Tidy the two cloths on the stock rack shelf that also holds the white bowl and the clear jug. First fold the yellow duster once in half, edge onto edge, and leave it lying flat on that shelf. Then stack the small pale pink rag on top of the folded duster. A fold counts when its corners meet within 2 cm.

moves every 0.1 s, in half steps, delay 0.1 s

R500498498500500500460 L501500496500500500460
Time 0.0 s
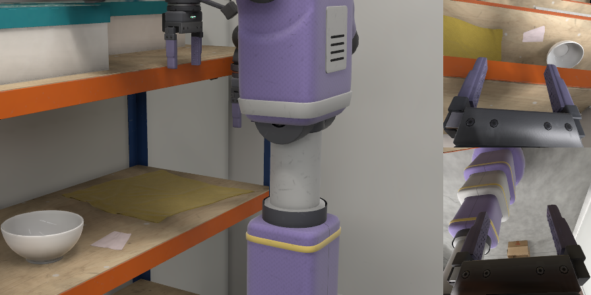C514 R516579629500600500554500584068e569535645 L484543585500600500446500416068e450502542

R508500500502506498460 L508510494505492497460
R519500504507516497460 L518524486510480490460
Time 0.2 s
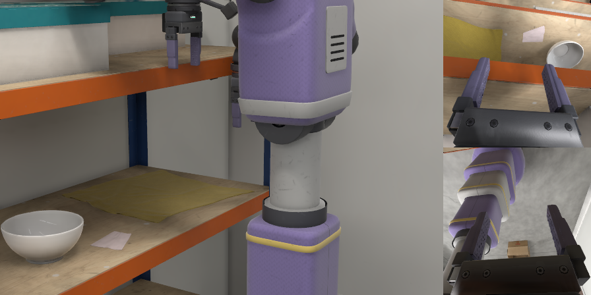C514 R516579629500600500554500584068e569535645 L484544585500600500447500415055e450502542

R527500508511522496500 L525534481512472484500
R527500508512524494470 L525538481512470482500
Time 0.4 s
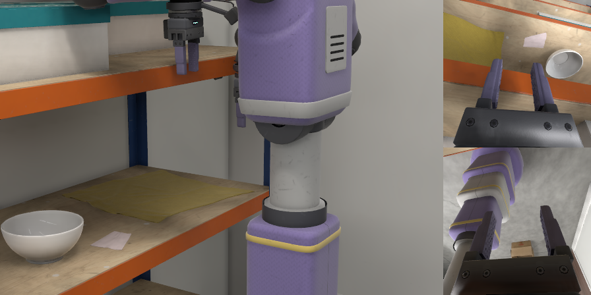C514 R518580630501600503560497580045e571534645 L487547583505600505455506411028e450504539

R526500510512524494500 L522538485512470482500
R524500512511522496500 L520536486512470482500
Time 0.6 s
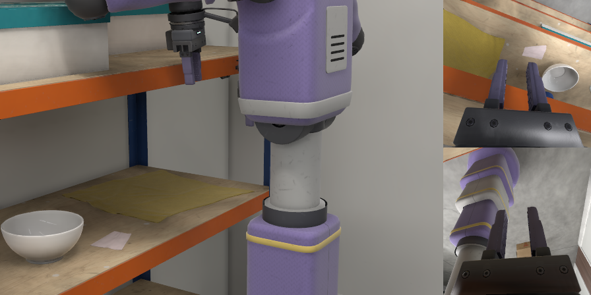C514 R521580631504600507567492573022e572533645 L489551582511599510466513407023e450508535

R524502514511522496500 L517536488510470482500
R524502512511524496500 L515536487508472481500
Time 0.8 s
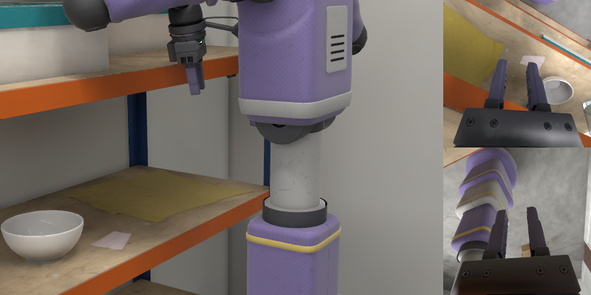C514 R524580633506599511573488567022e574532645 L491555581516597516479519404023e451513530

R522500513513524497500 L515538489509472479500
R521500515513522499500 L512538491509472479500
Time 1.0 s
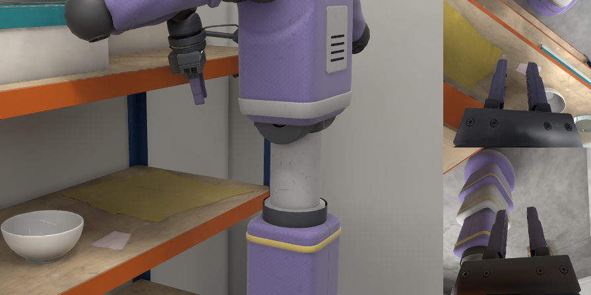C514 R526580634508599515579485559022e575532645 L493560580521595521491523403023e452516524

R519500515513522499500 L510536492507472479500
R517500514513522499500 L510536492507472477500
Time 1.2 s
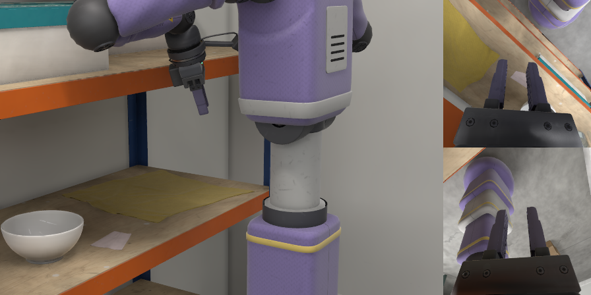C514 R528580636510598518584482552022e576531645 L494564579526593527503527404023e454519519

R517500514513522499500 L508536494505472477500
R517500516513522499500 L505536495505474477500
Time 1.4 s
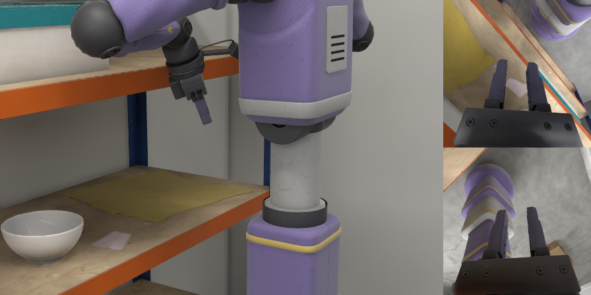C514 R530581638512597522588479543022e577531645 L495568578531589532516528405023e456522514

R513500513510516500500 L503526497504480482500
L501512496
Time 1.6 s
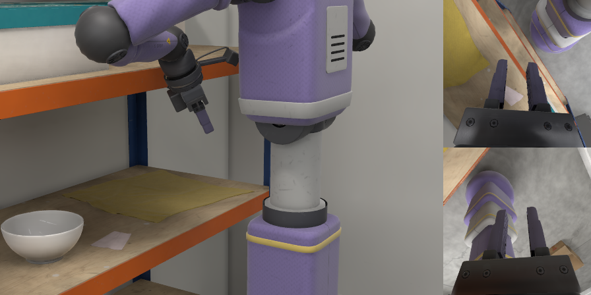C514 R532581640514596525591477535022e578530644 L495572578536586537528528408023e459523510

hold
R500500498500500500500
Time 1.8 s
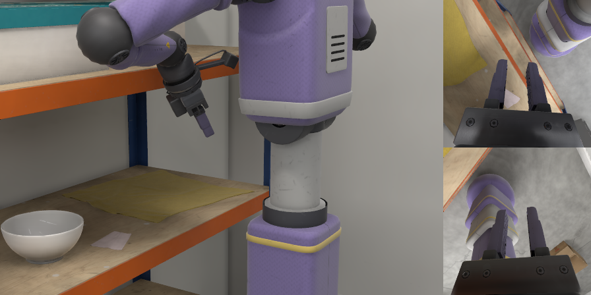C514 R532581640515595526591477534022e578530644 L495573578536585538530528409023e459524508

hold
hold
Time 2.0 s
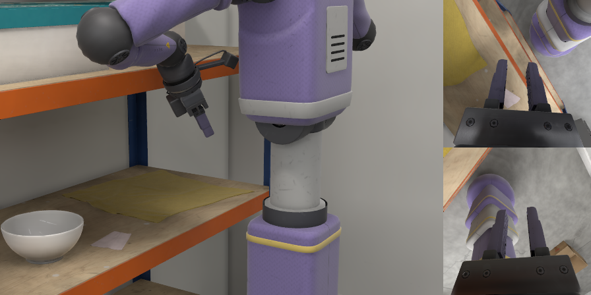C514 R532581640515595526591477534022e578530644 L495573578536585538530528409023e459524508

R503498497 L502498498
L503496497
R503498497 L503498497
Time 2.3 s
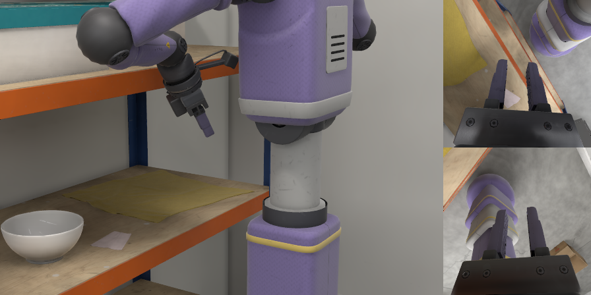C514 R532581640515595526591477534022e578530644 L495573578536585537530528409023e459524508

hold
hold
hold
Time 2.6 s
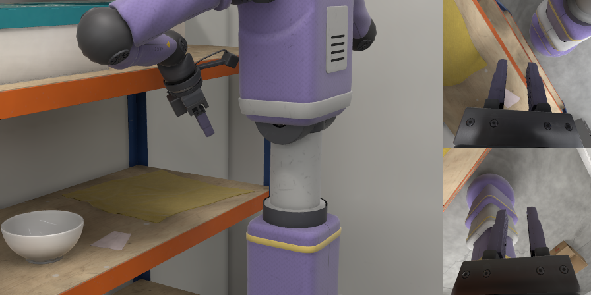C514 R532581640515595526591477534022e578530644 L495573578536585537530528409023e459524508

R500502498 L502502498
R500510498e498516498 L502510498e502514500
R502520498e499530496 L502520498e504530499
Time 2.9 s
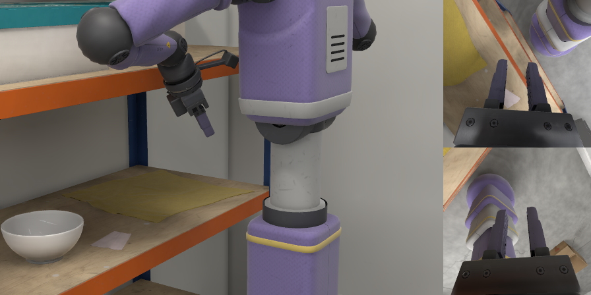C514 R532581640515595526591477534022e578530644 L495573578536585537530528409023e460524508

R503530497e501540496 L500530498e505544497
R500540498e499546496 L500540498e505550497
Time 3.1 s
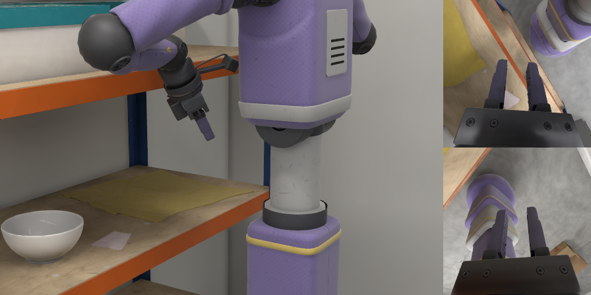C514 R532583640515595526591477534022e579533644 L496575578536585537530527409023e460527508

R500550498e499550494 L500550498e507554497
R502548498e499548496 L502548498500500500500e504552499
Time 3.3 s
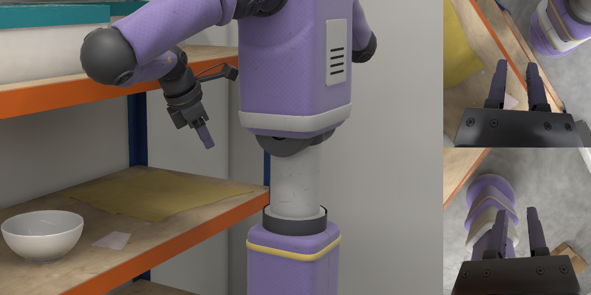C514 R532588640515595526591477534022e579538643 L495580578536585537530527409023e461533508

R502544498e498546498 L502544498e502550500
R502540498e498546498 L502540498e502548498
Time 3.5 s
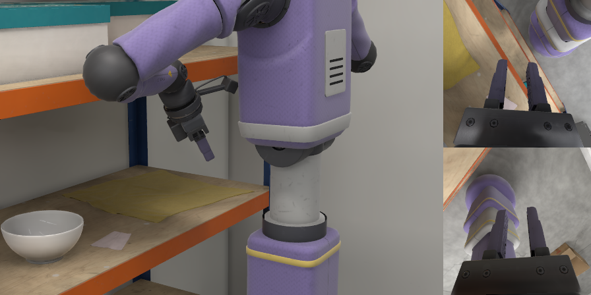C514 R532594640515595526591477534022e579543643 L495586578536585537530527408023e461538507

R500540498e498546498 L500540498e502546498
R500540498e497546497 L500540498e502544500
